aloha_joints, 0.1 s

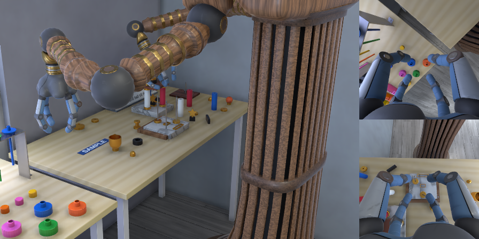R joints 30 83 -103 83 113 -102 0, 585 -141 227, -61 -6 -79, 45 79 -41, 64, tips 0 -42 179, 42 0 179, 0 42 179, -42 0 179. L joints 100 77 -90 123 79 -97 112, 446 560 268, 0 0 -100, 0 -100 0, 69, tips 0 45 179, 44 0 179, 0 -44 179, -44 0 179. Torso joints 384. Base. Camera -777 1442 874, 58 -72 -37, -77 -63 2
[1.743, 1.350, -1.577, 2.148, 1.376, -1.684, 1.961, 0.35, 0.000, 0.045, 0.179, 0.044, 0.000, 0.179, 0.000, -0.044, 0.179, -0.044, 0.000, 0.179, 0.523, 1.455, -1.791, 1.446, 1.968, -1.781, 0.005, 0.33, 0.000, -0.042, 0.179, 0.042, 0.000, 0.179, 0.000, 0.042, 0.179, -0.042, 0.000, 0.179, 0.384, 0.000, 0.000, 0.000]

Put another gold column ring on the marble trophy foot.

[1.744, 1.350, -1.577, 2.149, 1.376, -1.684, 1.961, 0.36, 0.000, 0.045, 0.179, 0.045, 0.000, 0.179, 0.000, -0.045, 0.179, -0.044, 0.000, 0.179, 0.486, 1.539, -1.896, 1.470, 1.950, -1.793, -0.228, 0.33, 0.000, -0.042, 0.179, 0.042, 0.000, 0.179, 0.000, 0.042, 0.179, -0.042, 0.000, 0.179, 0.384, 0.000, 0.000, 0.000]
